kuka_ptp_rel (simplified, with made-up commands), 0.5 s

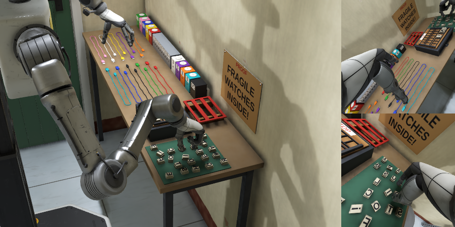R joints 12 39 -37 121 16 -79 47, 529 -233 62, -8 -1 -100, 99 9 -8, 17, tips 15 28 134, 16 75 135, 7 47 80, -11 44 71. L joints 12 106 -32 127 -101 28 -162, 425 359 238, 0 0 -100, -91 42 0, 104, tips 9 10 133, 25 -112 135, 6 -113 135, -11 -113 131. Torso joints 819. Base. Camera 37 -1388 1048, 29 78 -56, 94 -34 0

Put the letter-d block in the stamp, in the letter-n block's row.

R: PTP_REL {A1 -1.21, A2 1.18, A3 0.87, A4 -2.92, A5 0.93, A6 4.46, A7 -1.93}
R: GRIP(16.2)
L: PTP_REL {A1 0.03, A2 -0.03, A3 0.02, A4 0.02, A5 -0.05, A6 0.06, A7 0.06}
